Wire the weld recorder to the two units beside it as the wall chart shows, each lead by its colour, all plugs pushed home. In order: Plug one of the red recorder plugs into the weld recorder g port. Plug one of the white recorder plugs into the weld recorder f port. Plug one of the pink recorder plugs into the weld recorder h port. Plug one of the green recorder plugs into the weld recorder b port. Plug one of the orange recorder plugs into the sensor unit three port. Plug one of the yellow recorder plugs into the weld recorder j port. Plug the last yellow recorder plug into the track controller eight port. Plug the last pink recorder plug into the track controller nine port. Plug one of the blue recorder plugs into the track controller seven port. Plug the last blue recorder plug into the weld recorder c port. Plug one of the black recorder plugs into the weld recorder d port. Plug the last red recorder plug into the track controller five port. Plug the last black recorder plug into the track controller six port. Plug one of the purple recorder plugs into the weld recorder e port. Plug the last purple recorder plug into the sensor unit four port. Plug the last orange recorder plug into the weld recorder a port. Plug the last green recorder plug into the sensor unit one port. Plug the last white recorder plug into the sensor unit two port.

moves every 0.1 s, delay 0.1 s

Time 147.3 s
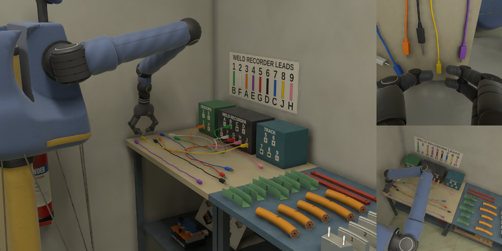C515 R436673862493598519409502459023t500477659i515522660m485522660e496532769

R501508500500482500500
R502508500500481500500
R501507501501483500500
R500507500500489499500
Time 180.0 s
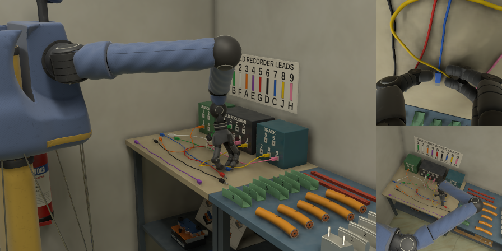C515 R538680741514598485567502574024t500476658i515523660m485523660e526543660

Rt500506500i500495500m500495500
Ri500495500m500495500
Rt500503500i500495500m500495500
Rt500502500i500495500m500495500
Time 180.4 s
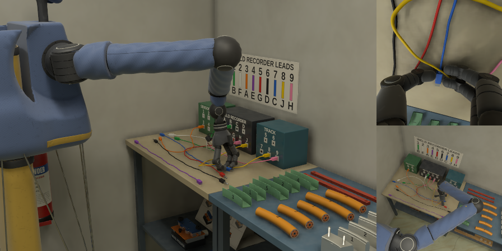C515 R538681740515598485564502577014t500482658i515518660m485518660e526544659

Rt500502500i500495500m500495500
Rt500498500i500495500m500495500
Ri500495500m500501500
Ri500495500
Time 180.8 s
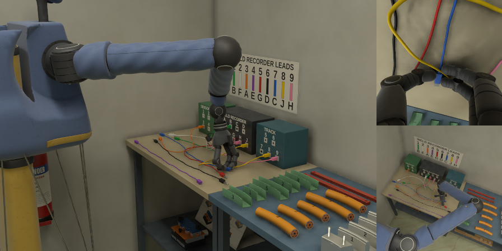C515 R538681740515598485564502577010t500481659i515513660m485513660e526544659

Ri500495500
Rt500504499i500498499m500497499
Rt500510495i500493496m500491496
Rt500516491i500489493m500487493
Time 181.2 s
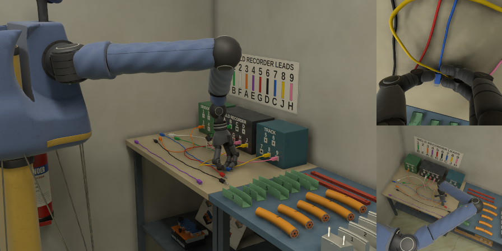C515 R538681740515598485564502577009t500481659i515511660m485514660e526543659

Rt500517490i500486492m500486493
hold
hold
Rt500517490
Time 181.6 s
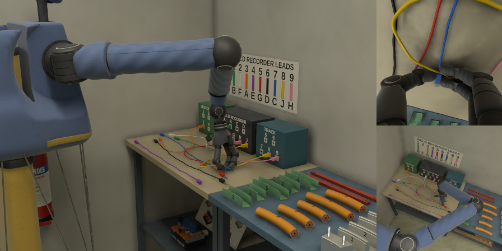C515 R538681740515598485564502577006t500483658i515510659m485512660e526544659

hold
Ri500486493
Ri500487493m500486492
Rt500511493i500493495m500491495
Rt500500498i500505499m500503499
Rt500492500i500513500m500510500
Rt500490501i500514501m500511500
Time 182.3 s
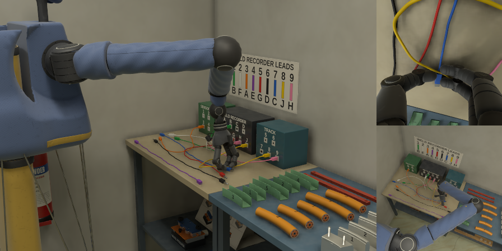C515 R538681740515598485564502577007t500483658i515511659m485513660e526544659

R499498500i500512502m500510501
Rt500497501i500505501m500504501
Ri500503501m500501500
R498497501
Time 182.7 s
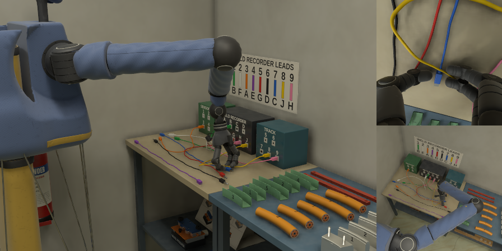C515 R538681740515598485564502577028t500474659i515524660m485524660e526543659

R499491500
R499483500i500500501
R499478500i500499500
R500476499
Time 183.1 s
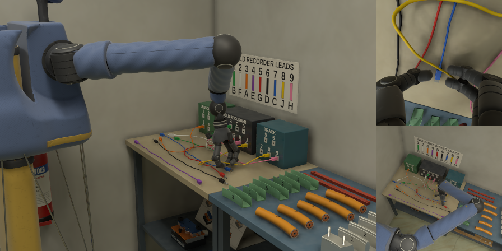C515 R538677740515598486564502577028t500474659i515525661m485524660e525542658

R503476496e497487492
R507478493
R510484490
R510490489
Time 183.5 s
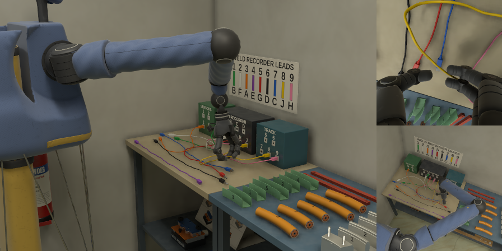C515 R541668738515598486564502577028t500474659i515525660m485524660e524537654

R506495493
R502497498
hold
hold
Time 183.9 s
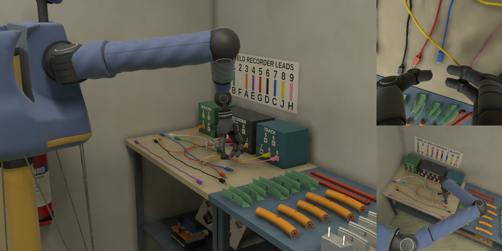C515 R543666735514598485564502577028t500474659i515525660m485524660e523536651

hold
hold
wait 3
R499500499
R502506495500501500500
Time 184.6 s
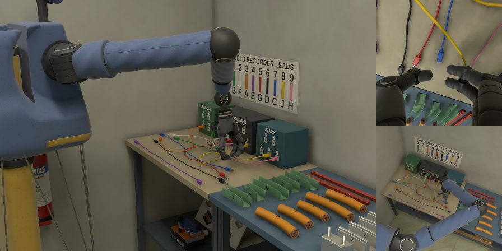C515 R543666735515598485564502577028t500474659i515525660m485524660e523536651

R506513490500503500500
R509520486500504500500
R508523487500504499500
R504522492
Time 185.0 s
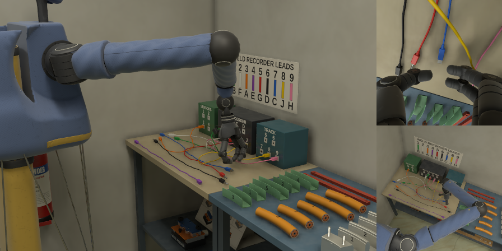C515 R546672732514598485567502575028t500474659i515525660m485524660e523539649

R499517499
R493509506
R489503510
R487500512
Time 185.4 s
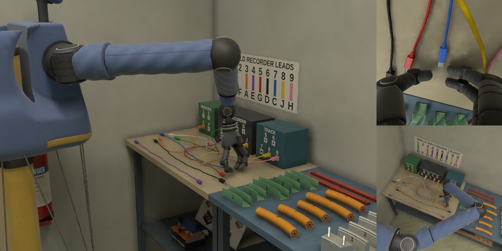C515 R547680730514598484568502573028t500474659i515525660m485524660e524544650

R487500513
R488499513
R489499512e502501512
R489499511e502501512
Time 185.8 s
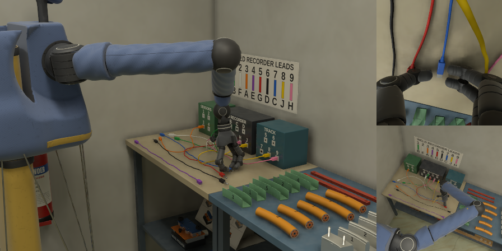C515 R542680735514598484568502573028t500474659i515525660m485524660e525545654

R489499511e502501511
R492498507
hold
hold
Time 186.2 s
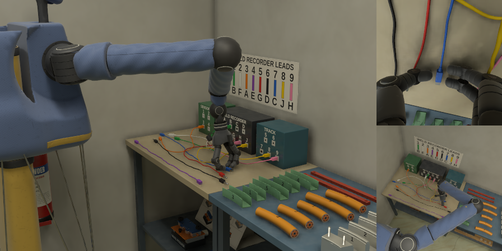C515 R538681739515598484568502573028t500474659i515525660m485524660e526544659

hold
hold
hold
hold
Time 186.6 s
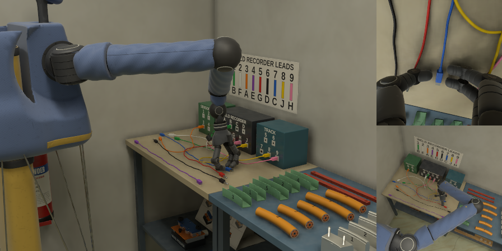C515 R538681739514598484568502573028t500474659i515525660m485524660e526544658

hold
R499500500500501501500
R500501501500502501500t500504500i500495500m500496500
R500501501t500505500m500495500
Ri500495500m500495500
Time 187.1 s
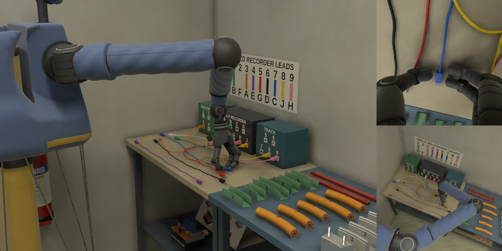C515 R538681740513598484569502572026t500475659i515524660m485523660e526545659

Rt500503500i500495500m500495500
Rt500503499i500496500m500495500
Rt500503499i500496500m500495500
Rt500504500i500496501m500495500
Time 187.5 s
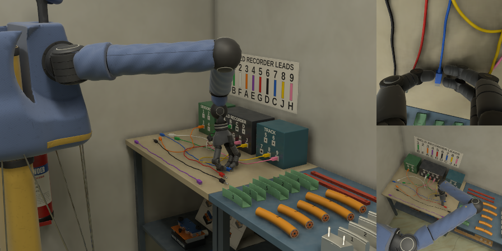C515 R539681740513598484569502572014t500480659i515517659m485517660e526545659

Ri500496501m500495500
Rt500499500i500496501m500500499
Rt500502498i500499499m500497498
Rt500510494i500493496m500491495
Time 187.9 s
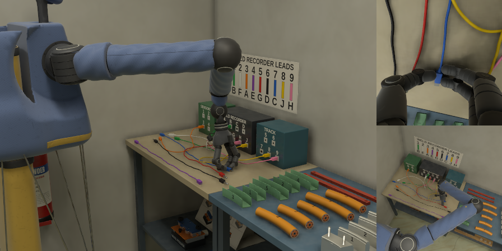C515 R539681740513598484569502572009t500482659i515513660m485514661e526545659

Rt500516491i500489494m500487494
Rt500517490i500487493m500486492
hold
Rm500485492
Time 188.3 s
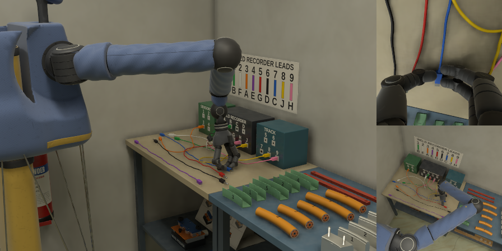C515 R539681740513598484569502572006t500484658i515511659m485513660e526545659

hold
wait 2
R499487501
R500475501500499500500
R503469504500493500500
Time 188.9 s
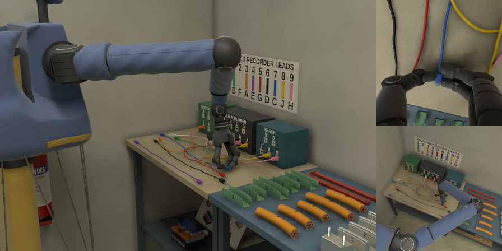C515 R539678740513598484569502572006t500484658i515511659m485513660e526544659

R505471507501486499500e497483494
R509475511501479499500
R511480512501474499500
R513483514501471499500
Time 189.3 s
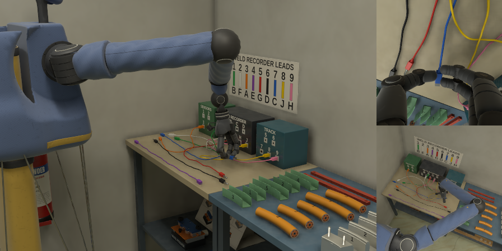C515 R542668743517598489551501586006t500484658i515511659m485513660e524537656

R514485514501471499500
R515488515501471499500e498495493
R515491514501470499500e498496493
R515496515502470499500e498499492
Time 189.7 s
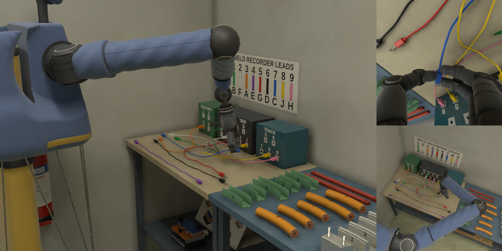C515 R549663749521598498511500599006t500484658i515511659m485513660e524534653

R516500516502471500500e499503492
R517504516502471500500e500506495
R517507515502471500500e500506496
R517509514502474499500e501508499
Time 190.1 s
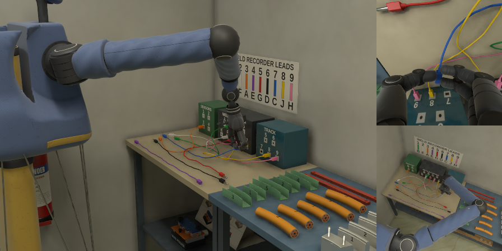C515 R556664756519598508469498595006t500484658i515511659m485513660e523534652

R517508513502479499500e502509503
R520509515502487500500e504510512
R523512516501495500500e505512518
R523511515e505510521
